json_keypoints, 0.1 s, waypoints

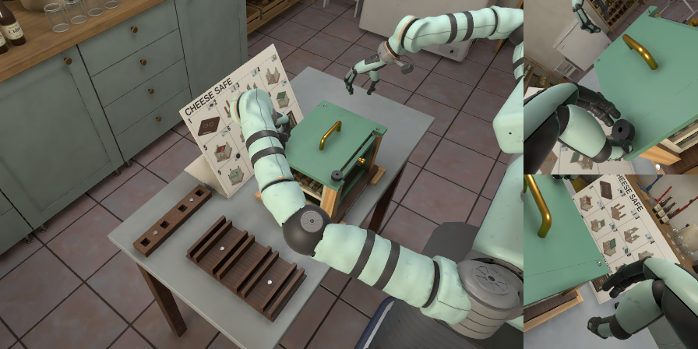R 556 -223 244, -2 0 -100, 91 42 -2, 37, tips 13 14 104, 20 64 106, 6 64 105. L 629 70 222, -4 -2 -100, -13 99 -1, 29, tips 13 -18 104, 20 -60 106, 6 -59 106. Base. Camera 231 660 917, 40 -52 -76, -79 -61 0
{"right": {"points": [557.5, -223.2, 364.3, 529.8, -235.3, 244.7, 581.3, -211.2, 243.9], "thumb": [12.6, 14.4, 104.1], "index": [20.4, 63.6, 105.7], "middle": [5.6, 64.3, 105.3]}, "left": {"points": [633.8, 72.6, 342.1, 625.5, 94.8, 221.9, 631.8, 45.9, 222.5], "thumb": [13.1, -17.6, 104.5], "index": [20.2, -60.0, 106.0], "middle": [5.7, -58.8, 105.6]}, "base": [0.0, 0.0, 0.000]}

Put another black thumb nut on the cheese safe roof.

{"right": {"points": [599.5, -193.8, 350.3, 573.6, -204.4, 230.3, 625.1, -180.8, 230.4], "thumb": [12.8, 14.3, 104.1], "index": [20.3, 62.7, 105.6], "middle": [5.5, 64.3, 105.2]}, "left": {"points": [625.6, 84.0, 378.9, 616.6, 109.7, 258.7, 624.2, 54.2, 259.4], "thumb": [13.1, -16.1, 104.4], "index": [20.2, -63.6, 105.9], "middle": [5.8, -63.5, 105.5]}, "base": [-0.3, 0.2, 0.000]}
